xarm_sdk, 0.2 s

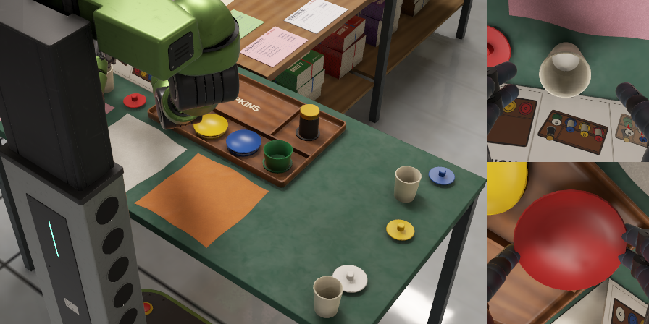R 480 225 848, -1 -1 -100, -69 73 0, 89, tips 0 -53 145, 12 54 147, -12 52 146. L 428 509 906, 1 0 -100, -7 100 0, 92, tips 0 55 146, 12 -55 147, -12 -55 147. Base. Camera -771 -979 2168, 58 45 -67, 61 -79 -1
right.set_servo_cartesian([480.1, 225.0, 847.6, -179.9, -0.7, -136.7])
right.set_gripper_position(598)
right.move_thumb(0.0, -52.7, 145.2)
right.move_index(11.5, 53.8, 146.7)
right.move_middle(-11.5, 52.5, 146.5)
left.set_servo_cartesian([427.8, 508.5, 906.2, -179.9, 0.3, -175.8])
left.set_gripper_position(623)
left.move_thumb(0.0, 55.1, 145.5)
left.move_index(11.5, -54.5, 146.7)
left.move_middle(-11.5, -54.5, 146.7)
base.move(0.0, 0.0, 0.0)

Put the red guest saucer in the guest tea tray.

right.set_servo_cartesian([483.3, 232.3, 833.1, -180.1, -0.3, -136.7])
right.set_gripper_position(499)
right.move_thumb(0.0, -47.7, 145.7)
right.move_index(11.5, 49.3, 147.1)
right.move_middle(-11.5, 49.0, 147.0)
left.set_servo_cartesian([427.7, 508.0, 906.5, -179.9, 0.4, -175.8])
left.set_gripper_position(624)
left.move_thumb(0.0, 55.4, 145.5)
left.move_index(11.5, -54.8, 146.3)
left.move_middle(-11.5, -54.8, 146.3)
base.move(0.2, 0.3, 0.0)
